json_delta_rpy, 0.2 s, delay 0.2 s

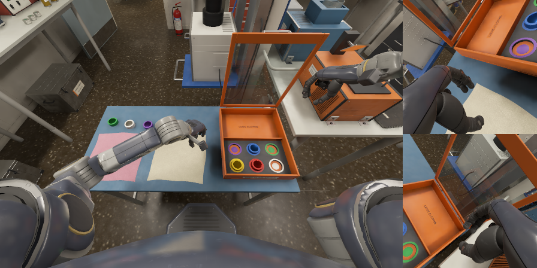R 477 -383 301, 0 0 -100, 89 46 0, 22, tips 15 28 124, 23 65 125, 6 65 125, -10 40 66, -22 39 59. L 428 18 96, 0 0 -100, -84 54 0, 53, tips 15 -13 124, 24 -81 126, 7 -81 125, -10 -40 66, -21 -39 59. Base. Head 0 58. Camera 102 -1 665, 53 0 -85, 0 -100 0

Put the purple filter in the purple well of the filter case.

{"left": {"position": {"x": 20.7, "y": 41.0, "z": -5.0}, "rotation": {"roll": 0.0, "pitch": 0.1, "yaw": 3.0}}}
